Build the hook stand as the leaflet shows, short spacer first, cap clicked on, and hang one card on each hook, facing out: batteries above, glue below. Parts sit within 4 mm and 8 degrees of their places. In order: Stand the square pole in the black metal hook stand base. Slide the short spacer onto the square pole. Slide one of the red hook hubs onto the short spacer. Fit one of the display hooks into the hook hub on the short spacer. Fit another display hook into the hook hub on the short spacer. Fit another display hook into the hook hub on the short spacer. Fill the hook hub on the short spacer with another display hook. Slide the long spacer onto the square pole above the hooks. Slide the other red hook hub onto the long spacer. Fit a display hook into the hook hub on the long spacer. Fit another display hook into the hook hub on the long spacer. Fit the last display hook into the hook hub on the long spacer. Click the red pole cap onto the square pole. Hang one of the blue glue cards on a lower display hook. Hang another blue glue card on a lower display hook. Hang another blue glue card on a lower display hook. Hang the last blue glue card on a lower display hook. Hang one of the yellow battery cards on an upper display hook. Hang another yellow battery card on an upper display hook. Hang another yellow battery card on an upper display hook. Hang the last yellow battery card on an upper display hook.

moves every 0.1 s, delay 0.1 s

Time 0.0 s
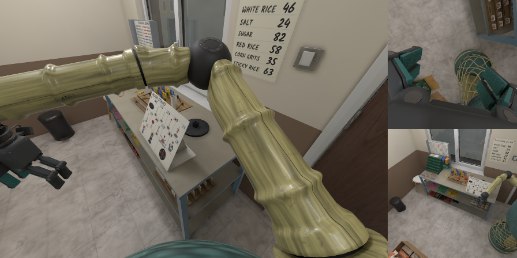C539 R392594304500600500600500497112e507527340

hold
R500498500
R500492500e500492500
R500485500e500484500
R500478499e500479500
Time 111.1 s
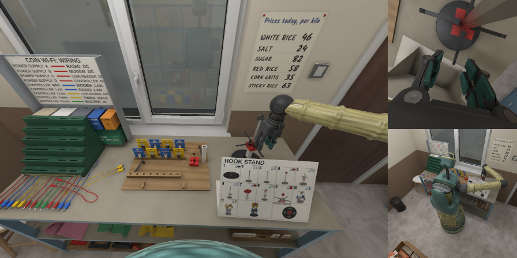C539 R588632375502600502599498516046e670563287

R452504512506504501500e483495530
R443507515507504502500e476493538
R439508515508504502500e472494541
R437508515508504502500e469497543
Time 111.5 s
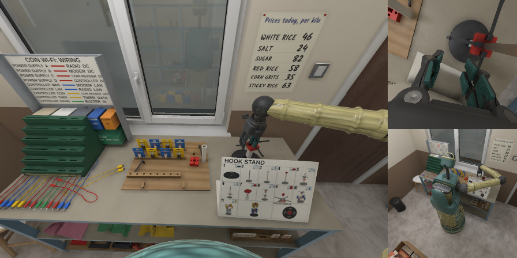C539 R563634381501599513599498510046e659560304

R436508516508504502500e465497544
R437508516508504502500e462497543
R438508516509504501500e460500542
R440508516509504501500e458500540
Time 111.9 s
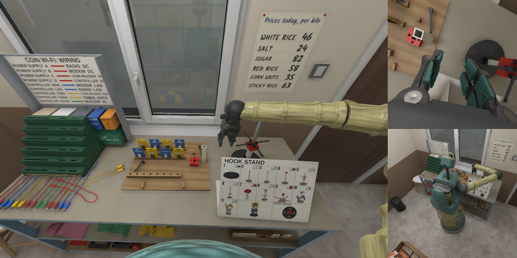C539 R536638389500597525600499504046e642559323

R448511514507504502500e460502534
R457515512506503501500e466506528
R472520510505502501500
R485523508
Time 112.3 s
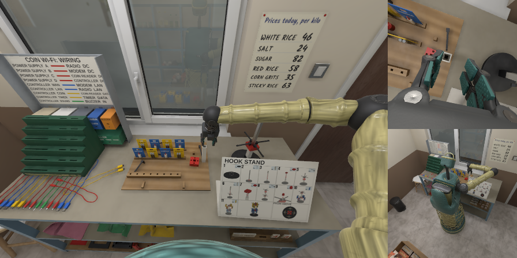C539 R518643394501595532600499499046e630560334

R494519505
R499512503
R500505501
R500502500
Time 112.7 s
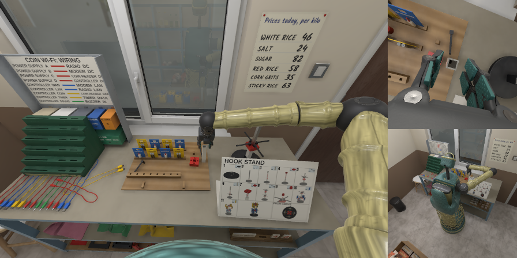C539 R516651396500594534600500499046e625563338

hold
hold
R500505500500500499500
R500512500e499508502
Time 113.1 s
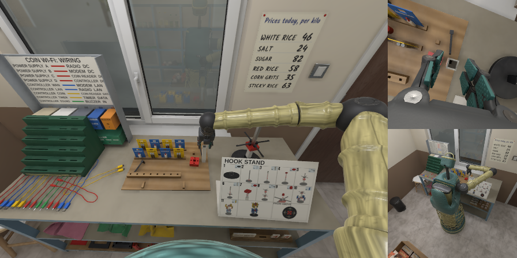C539 R516651396500594534600500499046e625564338

R500518502e498513503
R500522503e496513504
R500521503e495511504
R500517503e496510503
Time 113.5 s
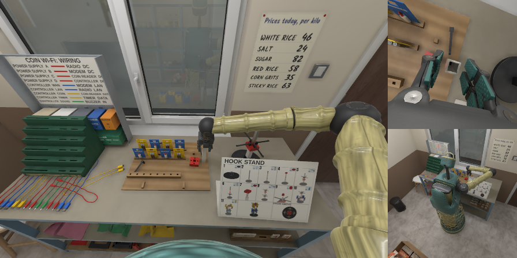C539 R516660397501594534600499499046e624568339

R500511502500501500500
R500507501
hold
hold
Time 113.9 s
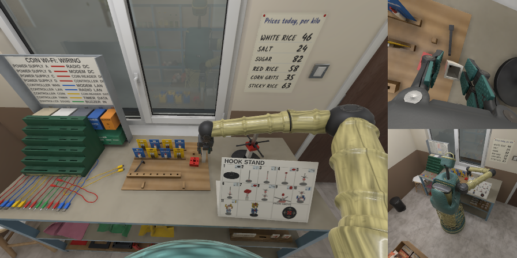C539 R516664398502594534600499498046e623571340

R499500500500500500460
R500500500500500500460
R500500500500500500460
hold
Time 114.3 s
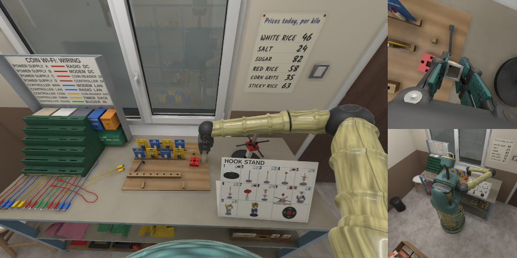C539 R516664398502594534600499498024e623571340

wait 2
R499491499
R499481499
R501473500e504487496
R504468500500502500500e506485494
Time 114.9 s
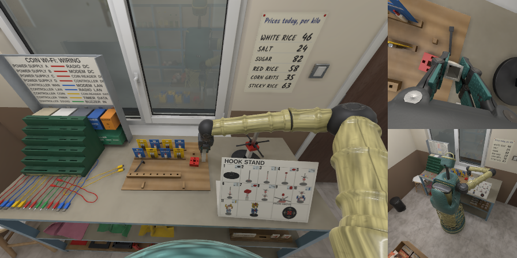C539 R516659397502594534600499498024e624567339

R516460500500510500500e511482490
R529454500499517500500e516477485
R537449499499521500500e519473481
R540447499499523499500e521475479
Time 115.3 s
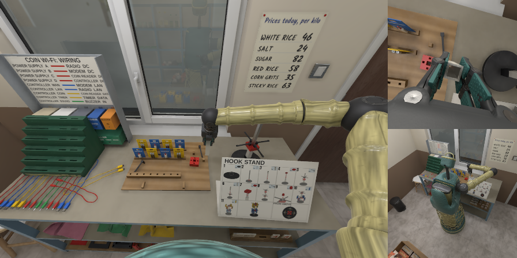C539 R523643397506594533599500484024e628560335

R541446500499524499500e519476479
R541446501499524500500e517476479
R540446500500524500500e514477480
R541445500500524499500e513478480
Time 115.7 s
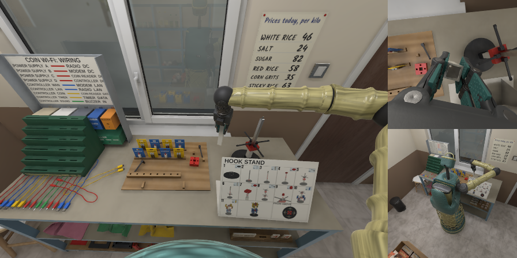C539 R541620397516594529588500452024e637550325

R541445500499524499500e511478481
R541445500499525500500e510479481
R540446500500525500500e509481482
R540446500500524499500e507481483
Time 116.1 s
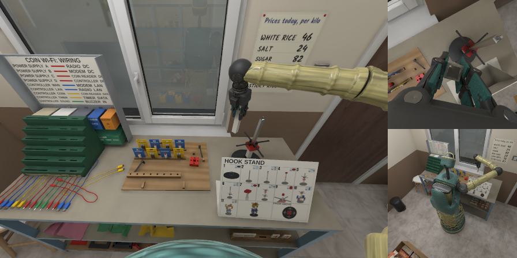C539 R561593397526595520561500421024e644539314

R539446500499523499500e505481485
R538447500499523500500
R536453500500521499500e499469481
R532463500500517499500e495460478
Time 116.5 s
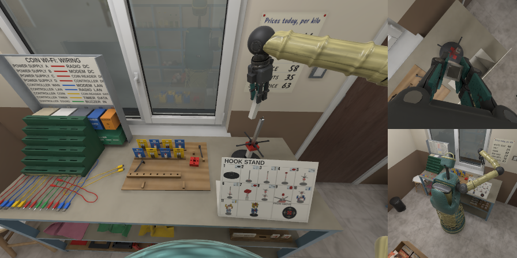C539 R576573397530595511534500406024e646533309

R529478502500510499500e497465477
R527495503500504499500e500476480
R519513502e502486486
R508522501e503497494
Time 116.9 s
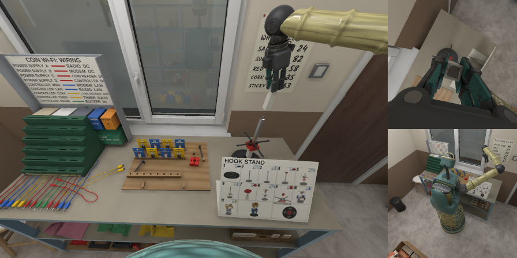C539 R589563397532594506518500402024e645519300

R501520501
R499513500
R499505499
R499501499
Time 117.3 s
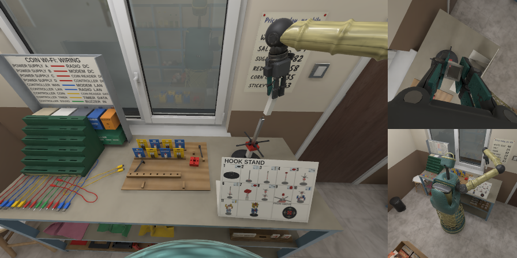C539 R591571397533594506518500402024e646519298

hold
hold
hold
hold
hold
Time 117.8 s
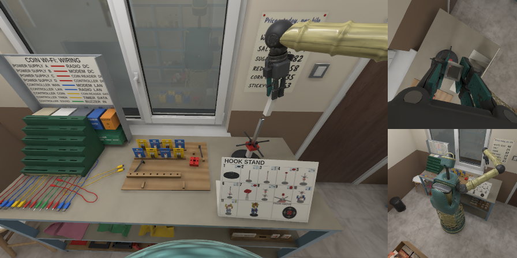C539 R591572397533594506518500402024e646519299

R499499500
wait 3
R493501499
R488503499501500500500
R490508500
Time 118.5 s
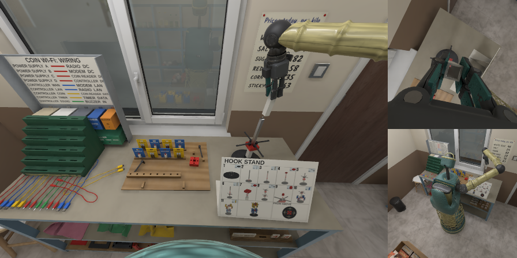C539 R589572397533594506518500402024e645518299

R496512500
R500514500
R501515499e503507502
R499516499e504509503
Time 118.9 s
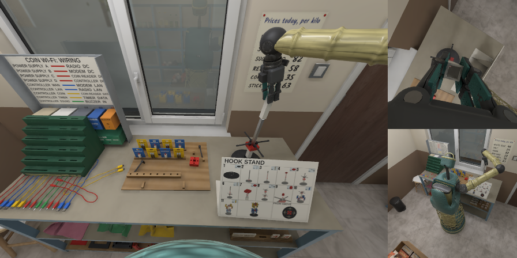C539 R588577397533594507518501402024e645519300

R498518499e503508503
R499525500e503510504
R500534500e504513505
R500540500e504514506
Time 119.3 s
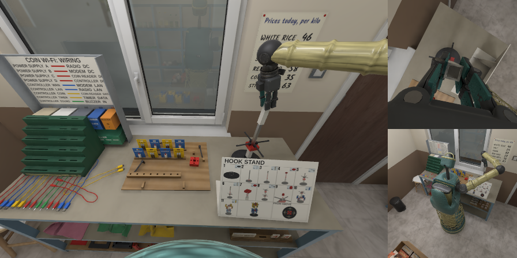C539 R588587397533594506518500402024e647523302

R499542499e503514506
R498543499e503515507
R498541499e502516508
R499538499e502514507
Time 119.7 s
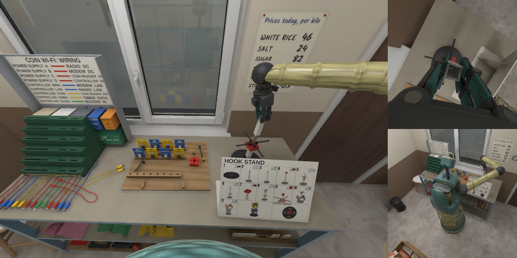C539 R588609397533594506518500402024e648531306

R500536499e501513506
R500529499e501511505
R499522499e500509505
R499514500e500505503
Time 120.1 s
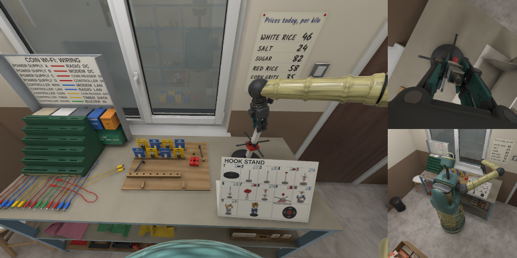C539 R588621397533594506518500402024e648535308

R499509500e500504502
R499504500
hold
hold
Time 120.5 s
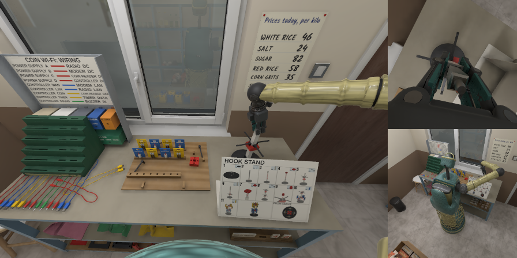C539 R588624397533594507518501402024e648537309

hold
R500500499500500500517
hold
R499500500
hold
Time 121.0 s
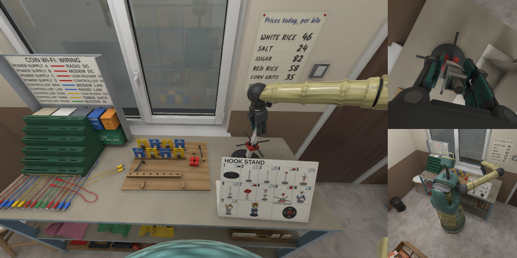C539 R588624397533594507518501402041e648537309

hold
hold
R498491499
R495482499
R492475498
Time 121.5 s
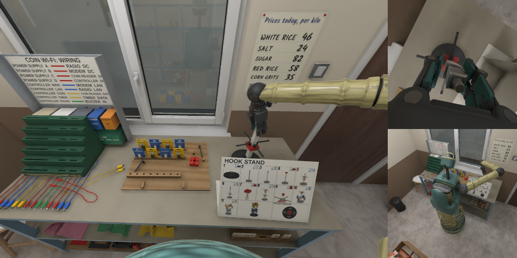C539 R587623397533594507518501402041e648536308

R491471498e497490498
R491467498e497489497
R490466498499500500537e496487497
R487466498500498500500e493486499
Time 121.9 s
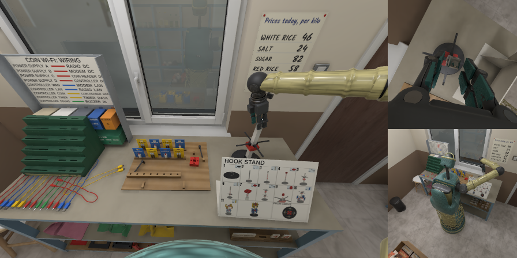C539 R584611396533594507518501402041e647531307

R482472498500496500500e491486501
R475493497500492499500e489493508
R467514498500487499500e487501515
R460532499500483498500e484505521
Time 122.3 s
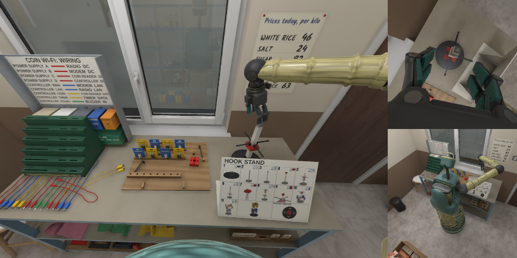C539 R576601395532594509525501403078e643526308

R455540498501480498500e481508524
R452543497501478499500e479510526
R451544497501477499500e478512527
R452544498501478499500e476513528
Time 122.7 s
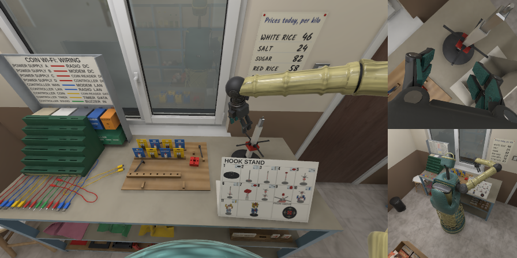C539 R558617395531593519552500414078e635529318

R452545498501478500500e474516528
R451544497502478500500e472517528
R451543497502478500500e472519527
R452544497502478500500e470522527
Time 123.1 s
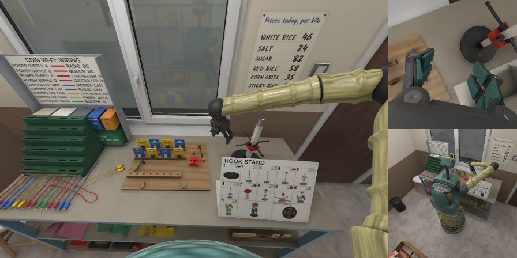C539 R536636394525592529577499436078e623535331

R452545497502478500500e469523526
R452544497502478500500e470522524
R453542497502478500500e468525523
R460540498501481501500e473526519
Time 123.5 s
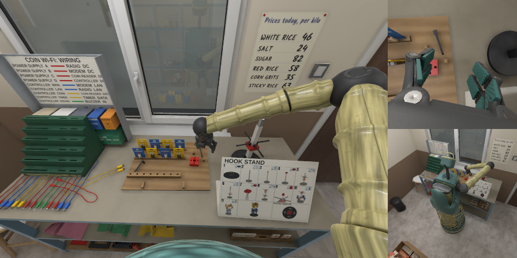C539 R516655393515591538594499465078e608544343

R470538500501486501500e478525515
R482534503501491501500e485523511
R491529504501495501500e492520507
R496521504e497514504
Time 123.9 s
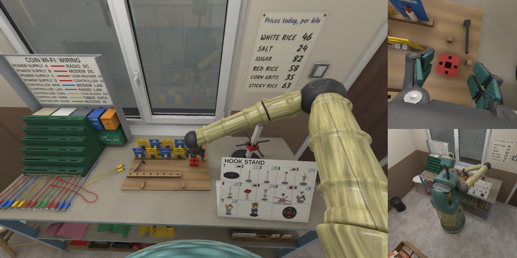C539 R502672393507591541599499486078e598555350

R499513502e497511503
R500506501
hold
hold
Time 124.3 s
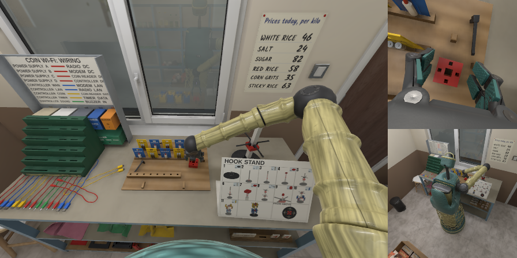C539 R501679394505591542599500488078e596560352

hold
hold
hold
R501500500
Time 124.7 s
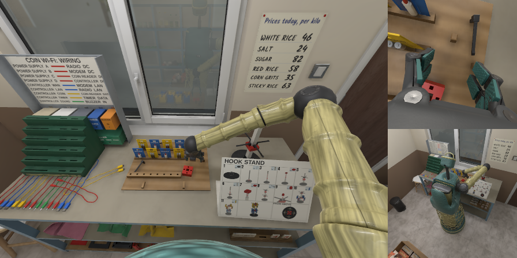C539 R501679394505591542599500488078e596560352

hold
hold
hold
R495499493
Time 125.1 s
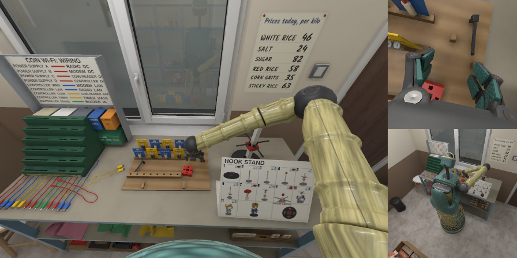C539 R501679394505591542599500488078e597560352

R490498485500501499500
R485497476500503499500
R482497470500504499500
R482497471500503499500e483502505
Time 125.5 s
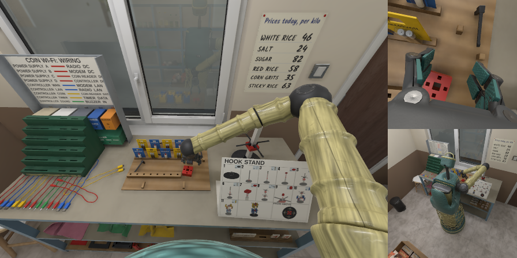C539 R496678387507591542599500485078e593559353

R484498476500503500500
R490502485500502500500
R495504493
hold
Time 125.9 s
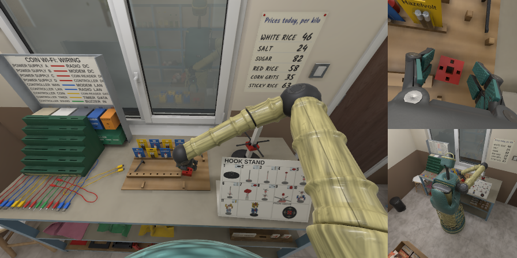C539 R491678378509590542598499481078e587559355

R500501499
hold
hold
R500506502
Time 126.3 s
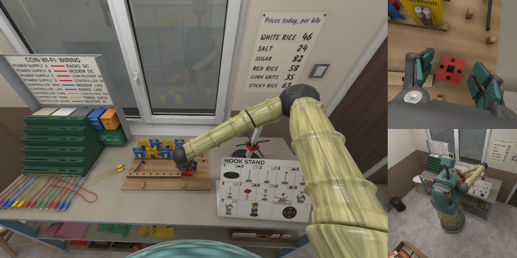C539 R491678378509590542598499481078e586560355

R500512503
R500515503
R500515503
R500512503
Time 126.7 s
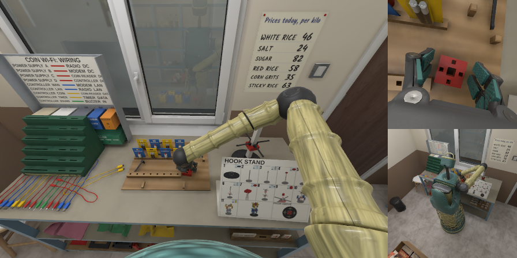C539 R491684379509591542598499481078e585563356

R501508502e499508501
Re502506500
hold
hold
